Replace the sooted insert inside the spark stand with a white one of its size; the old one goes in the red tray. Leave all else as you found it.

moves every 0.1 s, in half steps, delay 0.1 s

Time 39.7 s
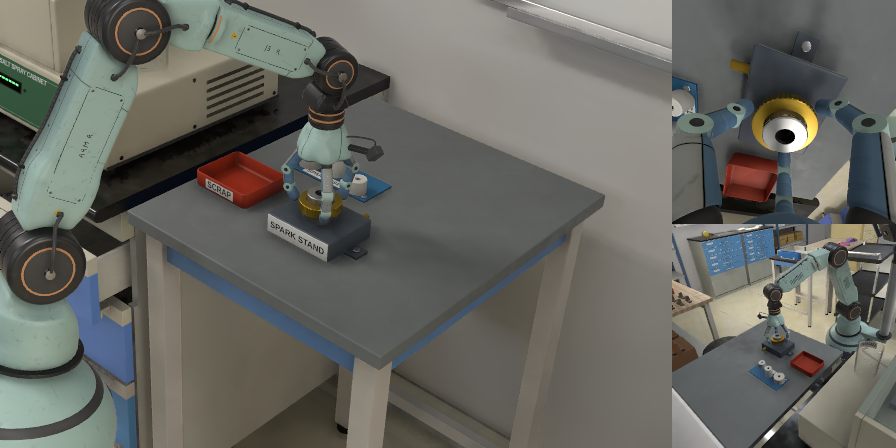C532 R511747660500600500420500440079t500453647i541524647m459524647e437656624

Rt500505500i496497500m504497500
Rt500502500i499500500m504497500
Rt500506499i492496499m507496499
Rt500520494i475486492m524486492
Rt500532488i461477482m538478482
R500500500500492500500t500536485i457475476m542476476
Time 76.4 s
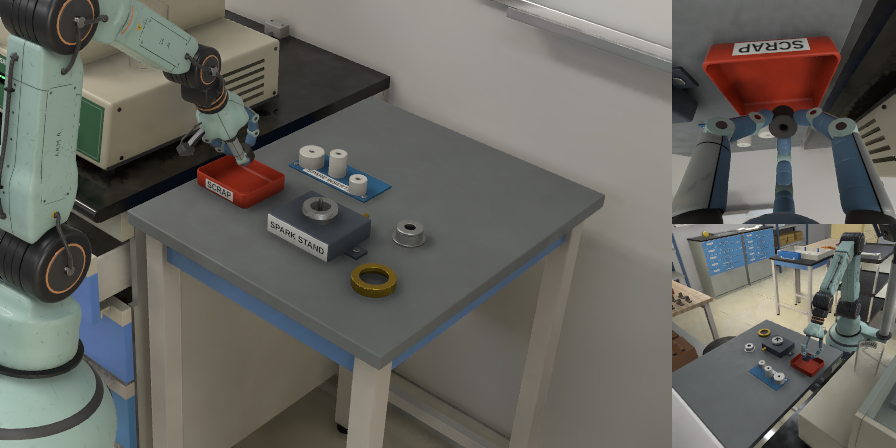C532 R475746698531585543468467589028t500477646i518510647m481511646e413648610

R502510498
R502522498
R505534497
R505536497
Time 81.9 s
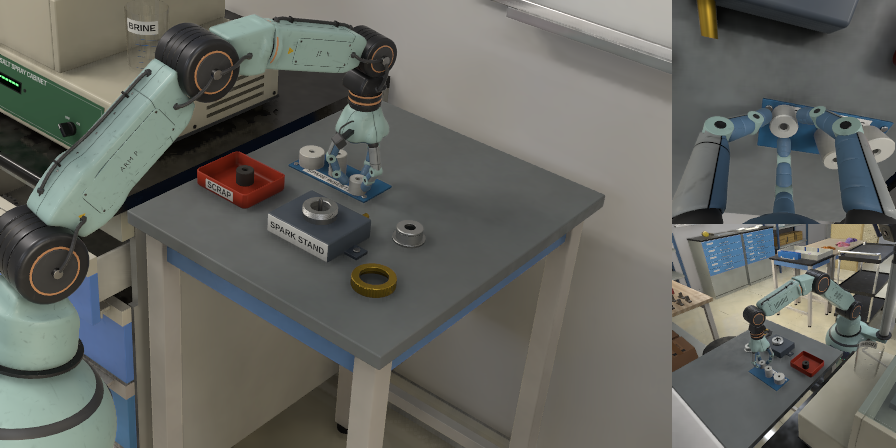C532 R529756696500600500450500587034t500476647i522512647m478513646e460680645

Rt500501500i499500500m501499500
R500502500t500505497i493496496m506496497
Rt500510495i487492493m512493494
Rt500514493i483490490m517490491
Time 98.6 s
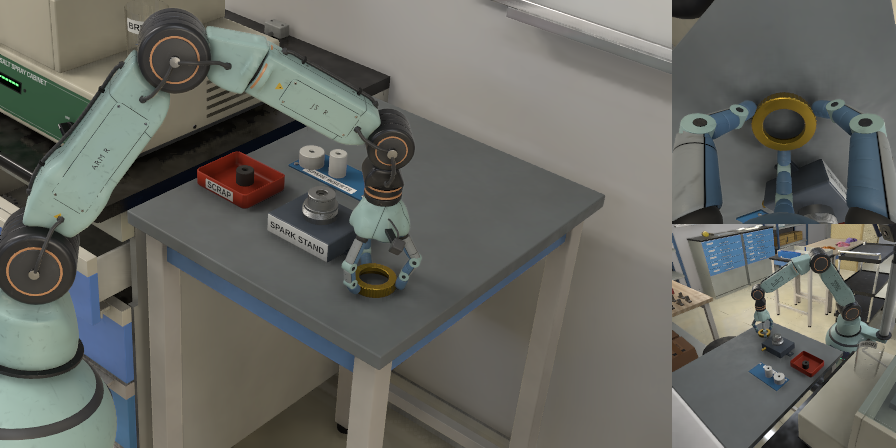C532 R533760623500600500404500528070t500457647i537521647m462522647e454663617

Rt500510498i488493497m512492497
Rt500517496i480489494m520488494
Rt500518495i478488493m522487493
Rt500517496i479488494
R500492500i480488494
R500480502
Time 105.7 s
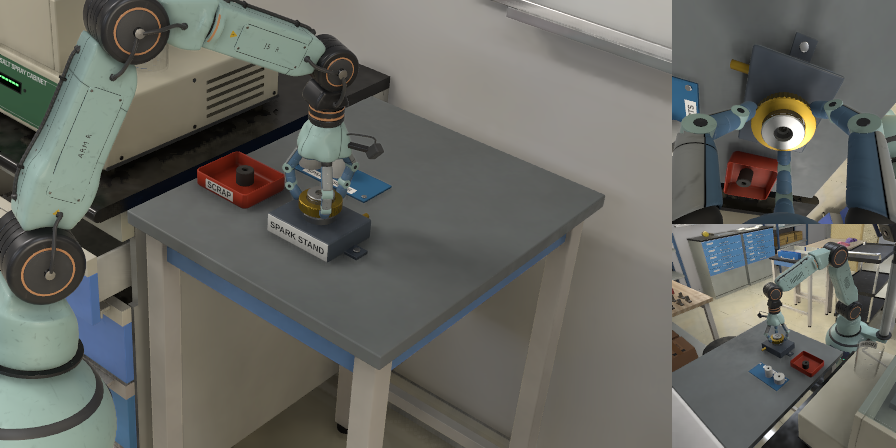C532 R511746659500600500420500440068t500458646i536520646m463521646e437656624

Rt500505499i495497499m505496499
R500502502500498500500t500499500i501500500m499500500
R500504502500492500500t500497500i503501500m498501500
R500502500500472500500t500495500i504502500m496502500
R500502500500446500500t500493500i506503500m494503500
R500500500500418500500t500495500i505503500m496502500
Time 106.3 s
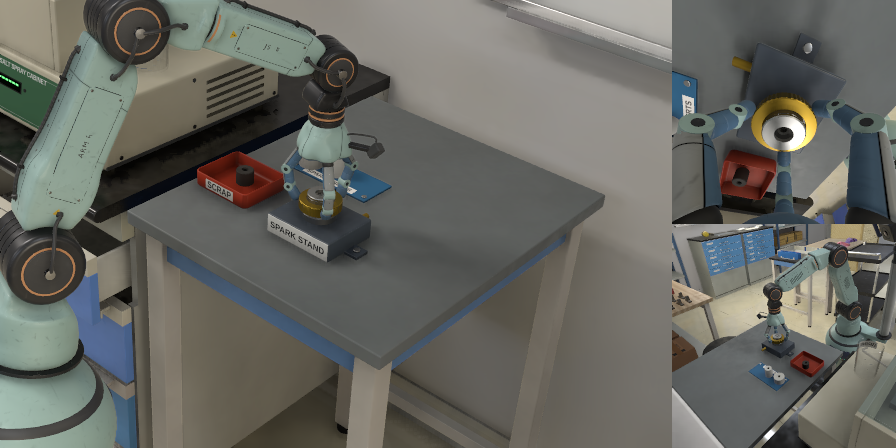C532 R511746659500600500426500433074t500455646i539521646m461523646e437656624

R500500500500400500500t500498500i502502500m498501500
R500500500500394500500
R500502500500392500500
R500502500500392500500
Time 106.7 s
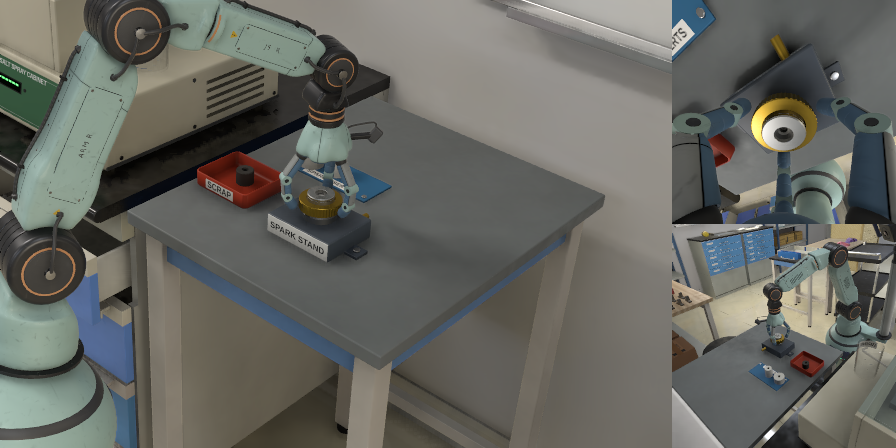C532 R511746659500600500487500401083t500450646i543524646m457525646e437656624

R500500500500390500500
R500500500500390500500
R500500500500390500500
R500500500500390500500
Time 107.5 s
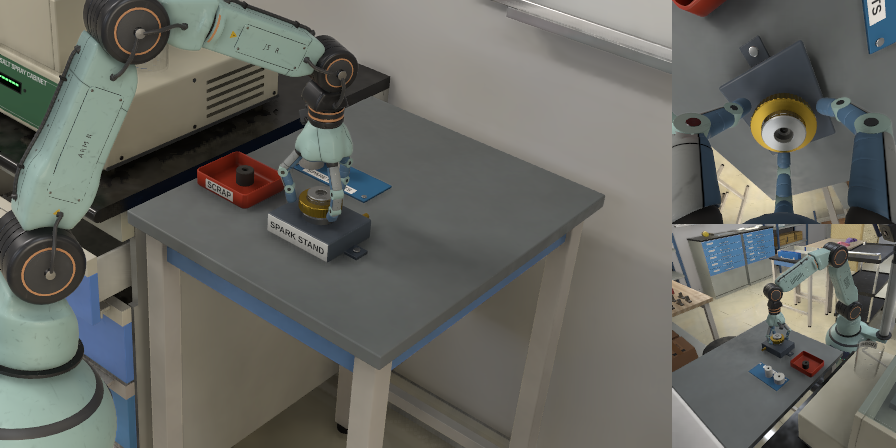C532 R511747659500600500600499496083t500450646i543524646m457525646e437656624

R502500500500392500500
R500500500500390500500
R500500500500390500500
R500500500500390500500
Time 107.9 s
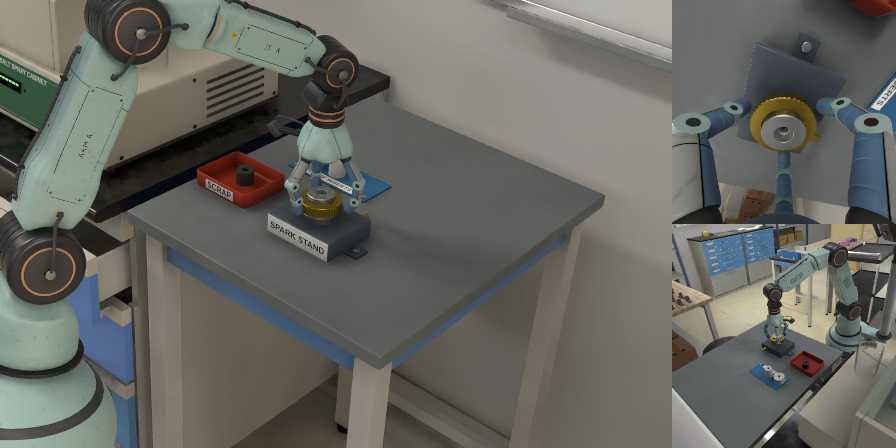C532 R511747659500600500571500571083t500450646i543524646m457525646e437656624

R500500500500392500500
R500500500500392500500
R500500500500392500500
R500500500500390500500
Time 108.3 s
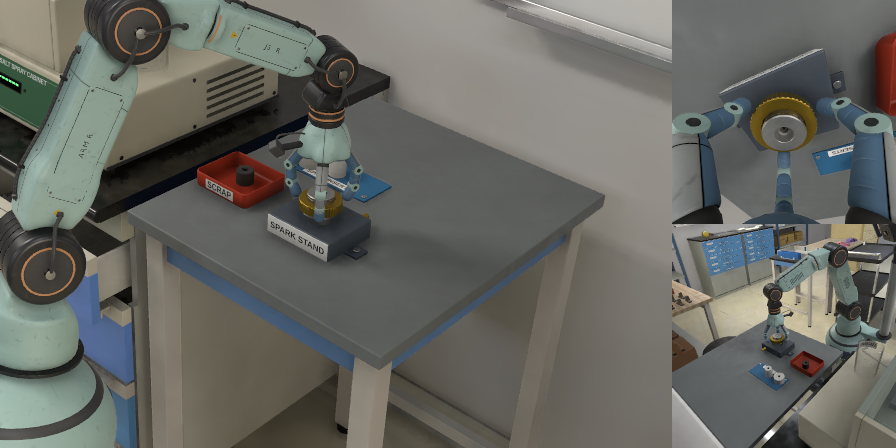C532 R511747659500600500506500600083t500450646i543524646m457525646e437656624

R500500500500392500500
R500500500500390500500
R500500500500390500500
R500500500500392500500
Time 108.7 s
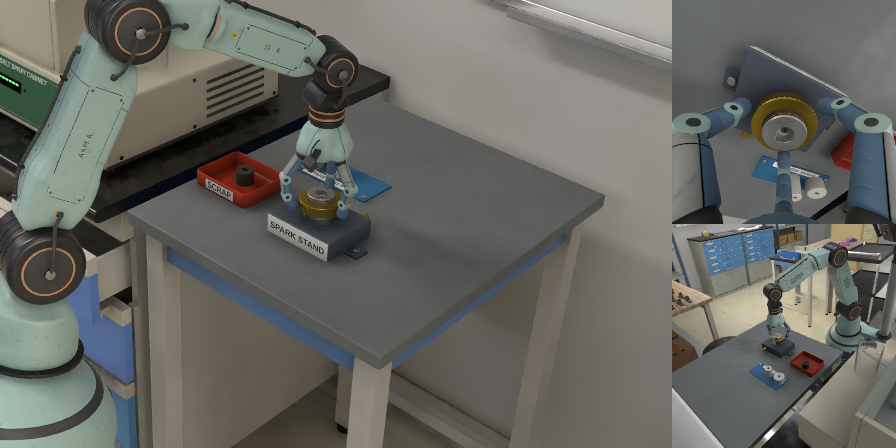C532 R511747659500600500423500564083t500450646i543524646m457525646e437656624

R500500500500394500500
R500500500500412500500
R500500500500434500500
R500500500500464500500
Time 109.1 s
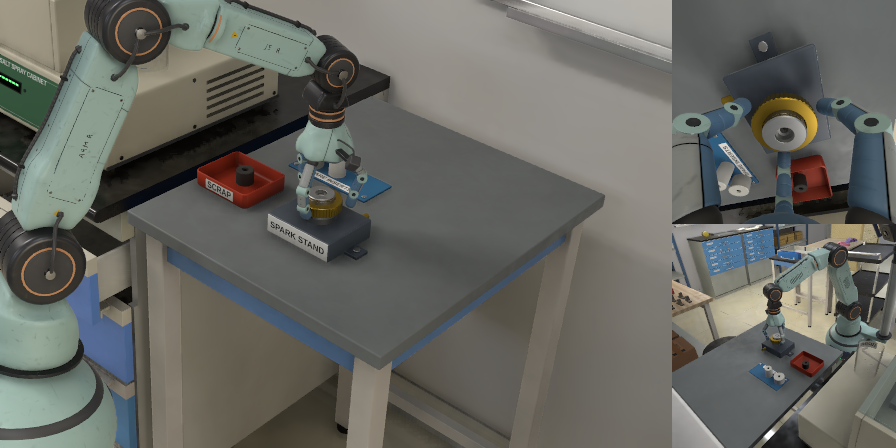C532 R511747659500600500400500493083t500450646i543524646m457525646e437656624

hold
hold
Rt500505500i495498500m504498500
hold
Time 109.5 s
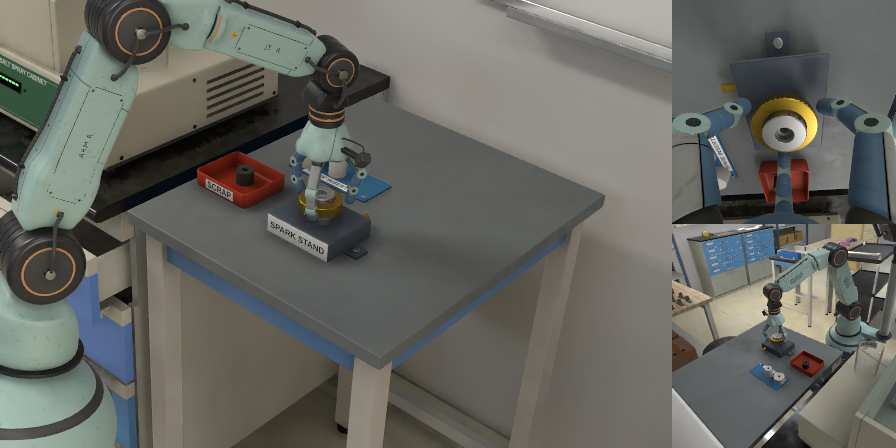C532 R511747660500600500403500477083t500450646i543524646m457525646e437656624

Rt500505500i495498500m504498500
Rt500505500i496497500m504498500
Rt500505500i496497500m504498500
Rt500505500i501500500m504497500
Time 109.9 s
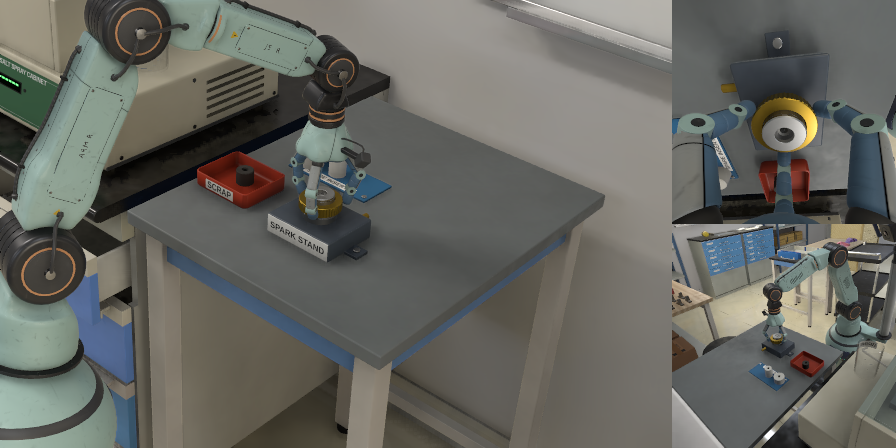C532 R511747659500600500403500477073t500456646i538522646m461522646e437656624

Rt500503500i496498500
Rt500507498i490494498m509495498
Rt500511498i484491497m514492497
Rm515492497
R500500500500504500500t500511498
R500500500500526500500
R500500500500554500500
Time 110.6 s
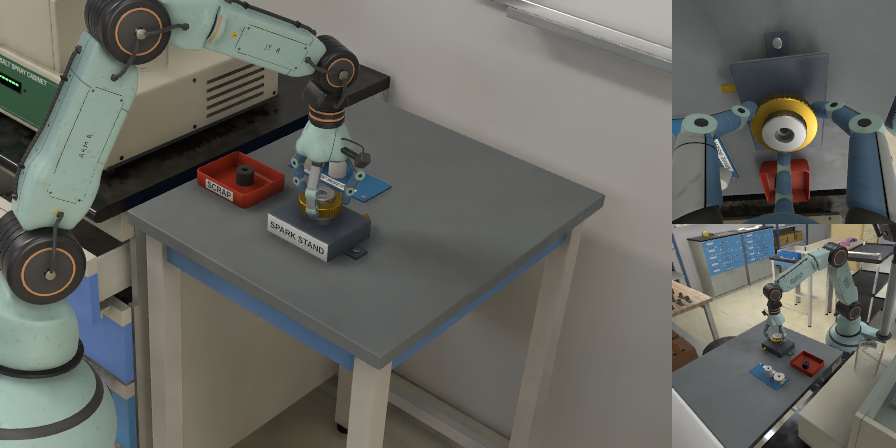C532 R511747659500600500402500479068t500459647i537521646m463521646e437656624

R500500500500580500500
R500500500500600500500
R500500500500608500500
R500500500500610500500
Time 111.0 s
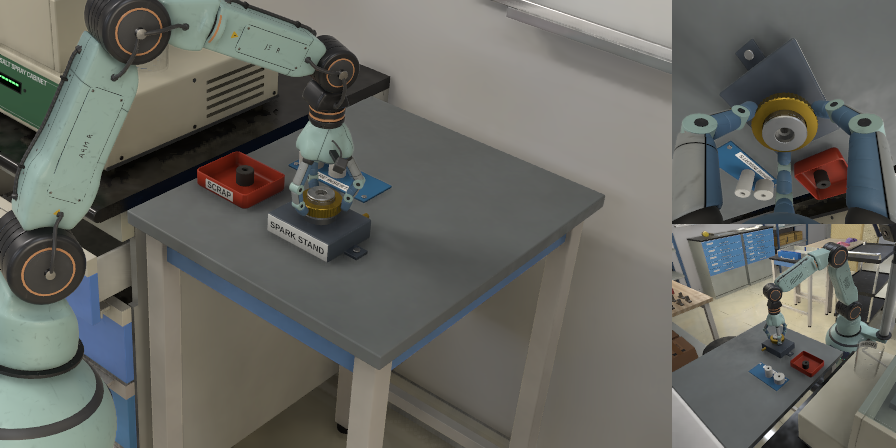C532 R511747659500600500406500535068t500459647i537521646m464521646e437656624

R500500502500610500500
R500500502500610500500
R500500502500610500500
R498500502500608500500
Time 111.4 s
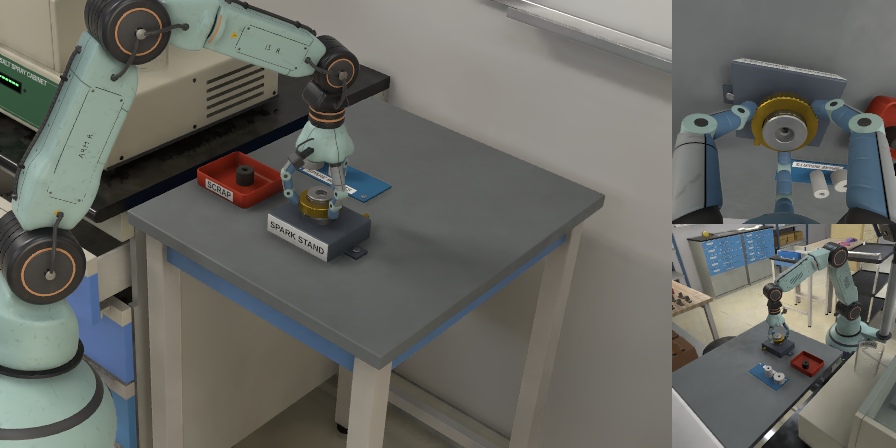C532 R511747659500600500463500593068t500458647i537520646m464521646e437656624

R500500502500608500500i484494497m513492497
R500500502500610500500
R500500502500610500500
R500500502500608500500
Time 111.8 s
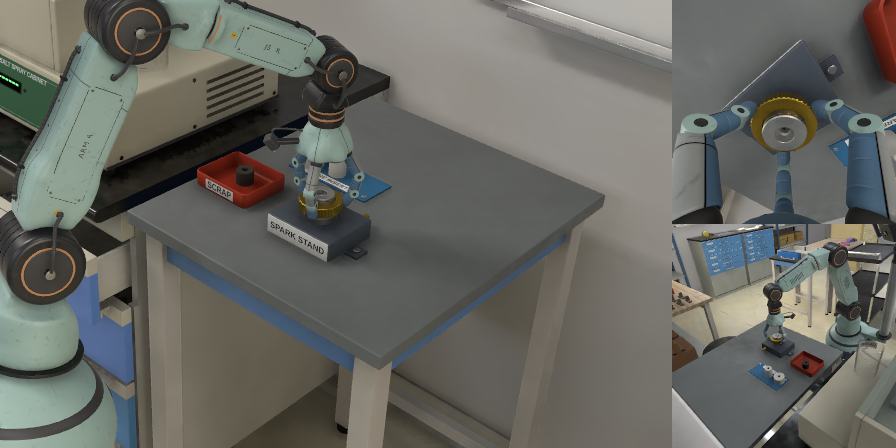C532 R511747659500600500544500590068t500458647i537521646m463520647e437656624

R500502502500610500500
R500502502500610500500
R502500502500610500500
R502500502500610500500i486493497m515494497
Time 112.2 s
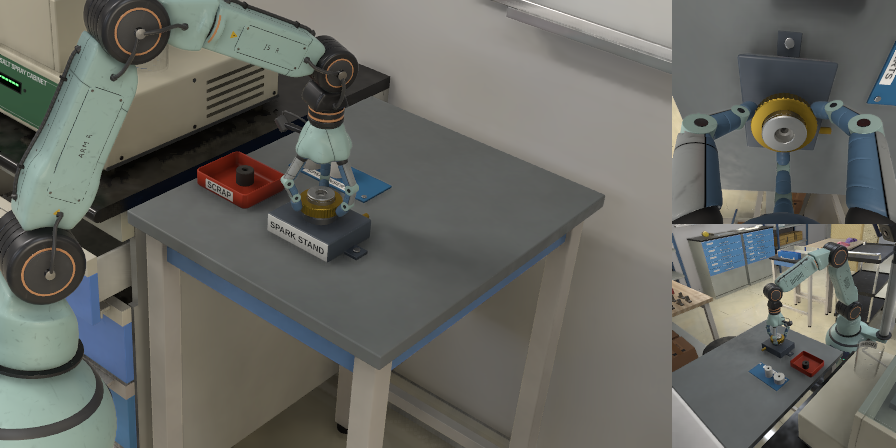C532 R511747659500600500592500539068t500458647i536521646m463520647e437656624

R502502502500610500500
R502502500500608500500
R502500500500610500500
R500500500500610500500
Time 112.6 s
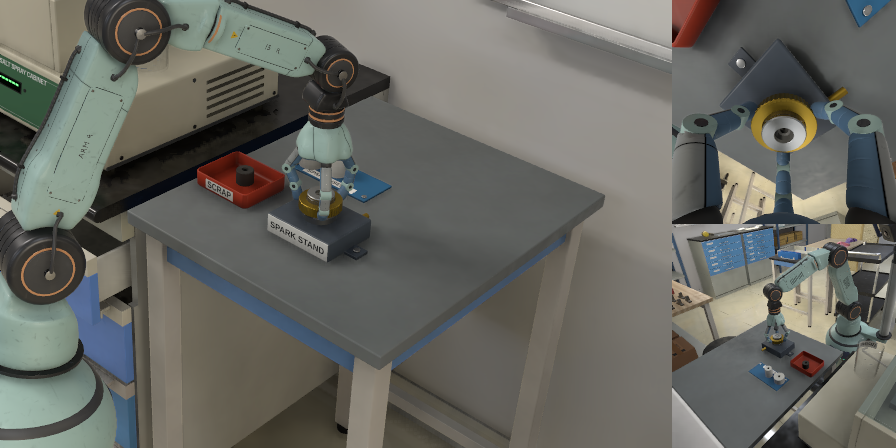C532 R511747659500600500586500449068t500458647i536521646m462521647e437656624

R500502500500610500500
R502502500500608500500
R502500500500610500500
R500500500500610500500
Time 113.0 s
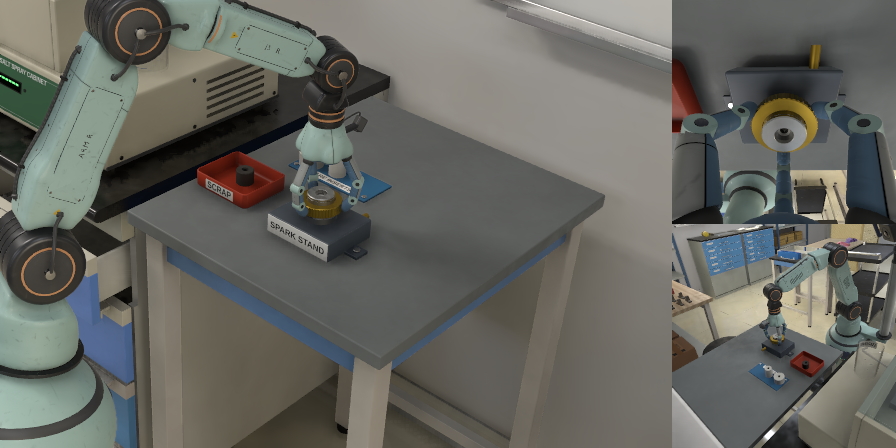C532 R511747660500600500521500402068t500459647i536521646m463521647e437656624

R500502500500608500500
R500502500500606500500
R500500500500588500500
R500500500500568500500
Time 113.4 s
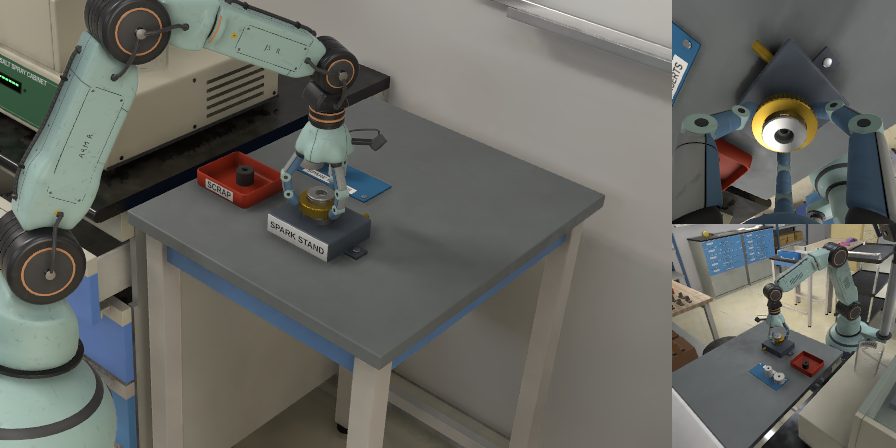C532 R511747660500600500443500418068t500459647i536521646m463521647e437656624

R500502500500536500500
hold
R500500500500502500500i486492497m515494497
hold
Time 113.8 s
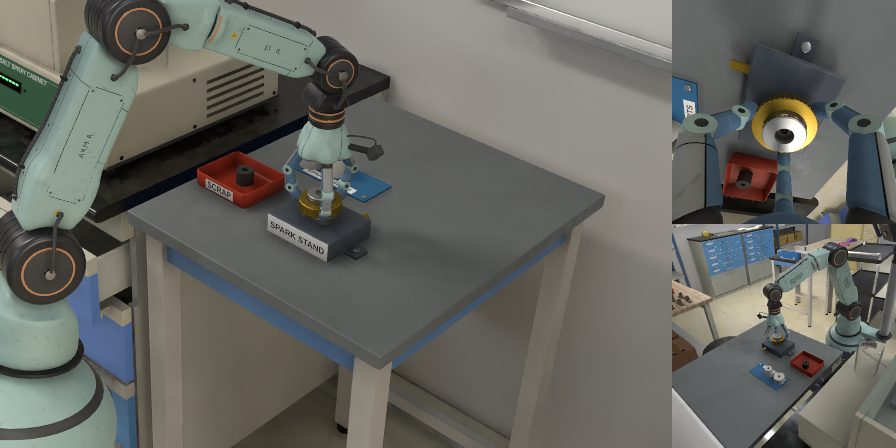C532 R511747660500600500420500440068t500459647i536521646m463521647e437656624

hold
Rt500508499i489494498m512495498
R500500500500498500500t500503499i496498499m504498499
Rt500499500i501501500m499501500
R500502500500494500500t500497500i502501500m497502500
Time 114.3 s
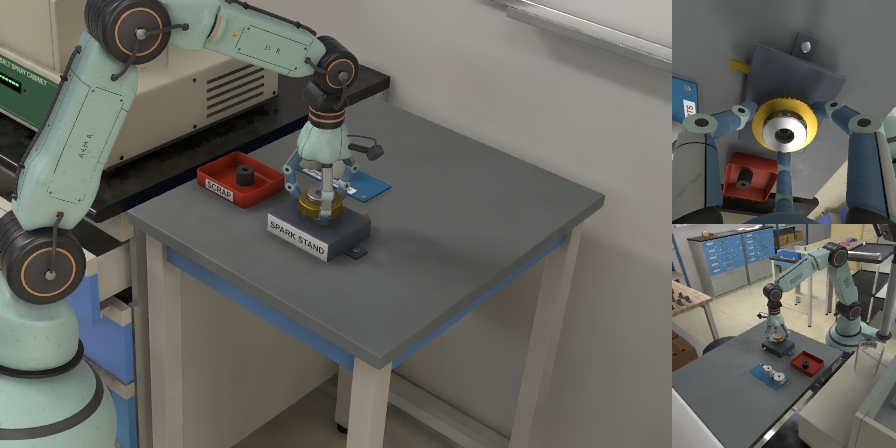C532 R511747660500600500420500440069t500458647i537522647m463521647e437656624

R500502500500472500500t500495500i504502500m496503500
R500500500500446500500t500492500i506503500m494504500
R500500500500420500500t500495500i504502500m497502500
R500500500500402500500
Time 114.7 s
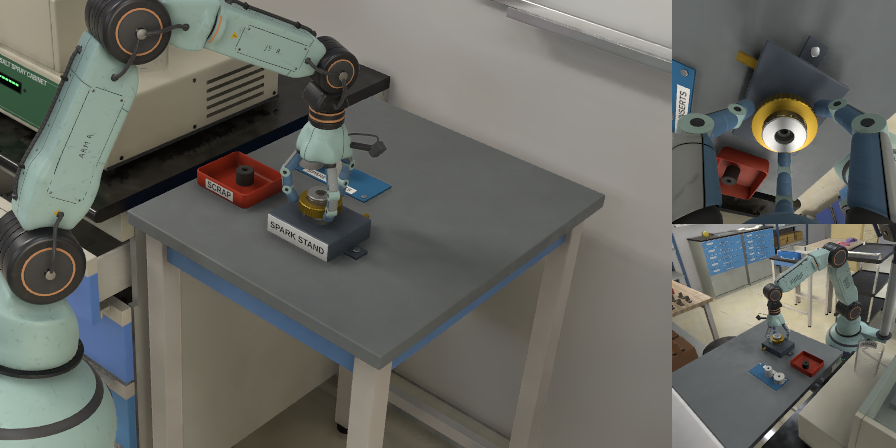C532 R511747660500600500435500424079t500453647i541524647m458524647e437656624

R500500500502394500500
R500500500502392500500
R500500500500390500500
R500500500500392500500
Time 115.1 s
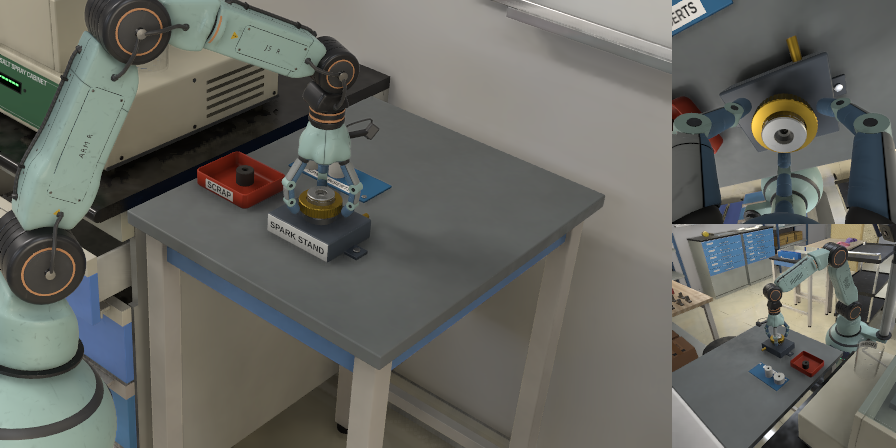C532 R511747660500600500508500400083t500451647i543525647m457525647e437656624

R500500500500392500500
R500500500500392500500
R500500500500390500500
R500500500500392500500
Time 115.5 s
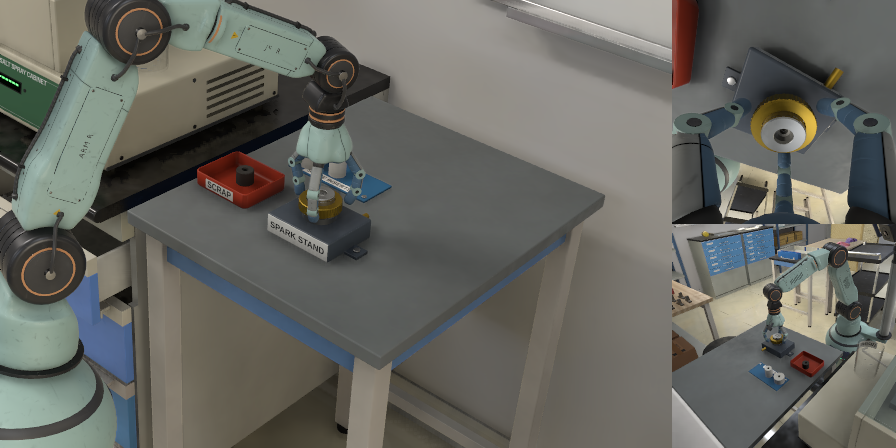C532 R511747660500600500579500438083t500451647i543525647m457525647e437656624

R500500500500390500500
R500500500500390500500
R500500500500392500500
R500500500500392500500
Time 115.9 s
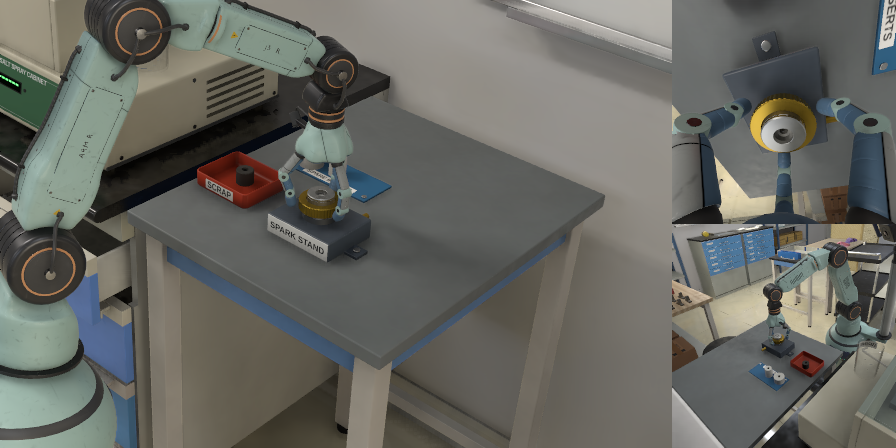C532 R511747660500600500599500517083t500451647i543525647m457525647e437656624

R500500500500392500500
R500500500500390500500
R500500500500392500500
R500500500500394500500
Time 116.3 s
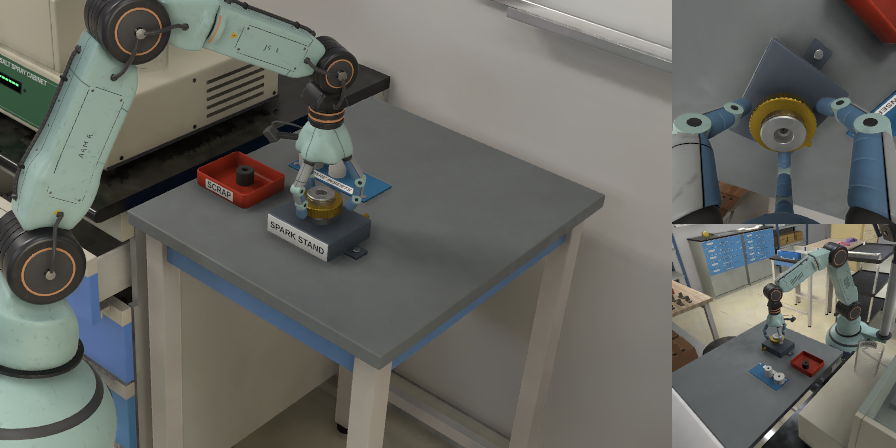C532 R511747660500600500562500578083t500451647i543525647m457525647e437656624

R500500500500390500500
R500500500500392500500
R500500500500392500500
R500500500500392500500
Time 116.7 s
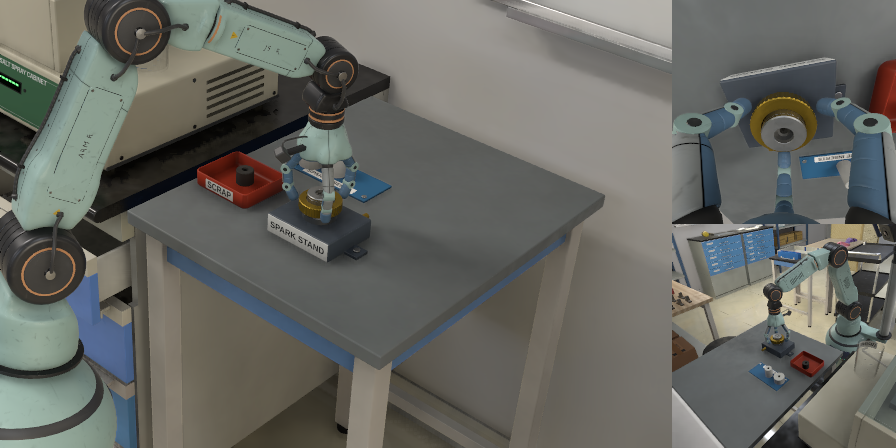C532 R511747660500600500475500597083t500451647i543525647m457525647e437656624

R500500500500390500500
R500500500500390500500
R500500500500390500500
R500500500500394498500
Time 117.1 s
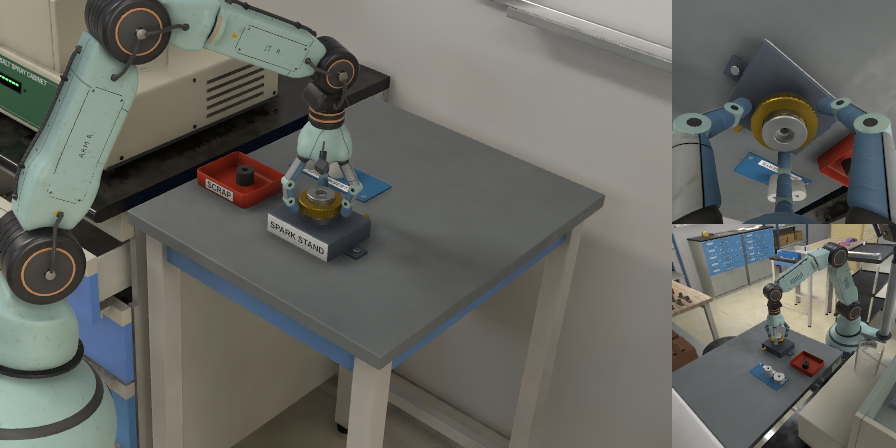C532 R511747660500600500412500547083t500451647i543525647m457525647e437656624

R500500500500414498500
R500500500500434500500
R500500500500464500500
hold
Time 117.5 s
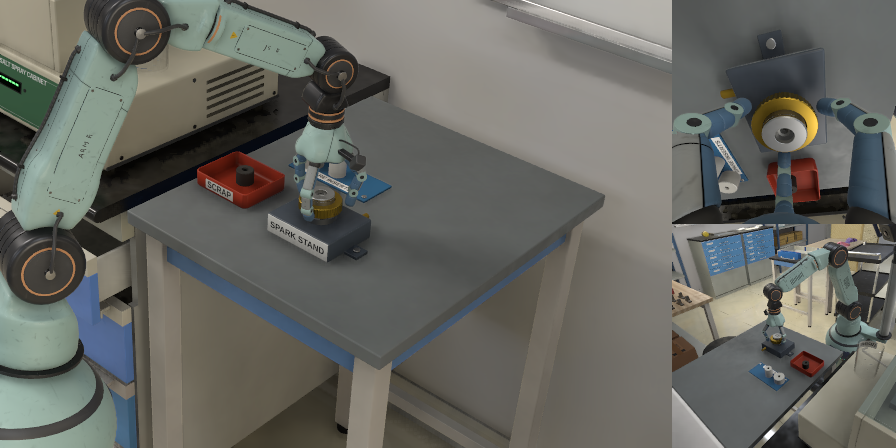C532 R511747660500600500401500483083t500451647i543525647m457525647e437656624

hold
Rt500505500i496498500m504497500
hold
Rt500505500i496498500m504497500
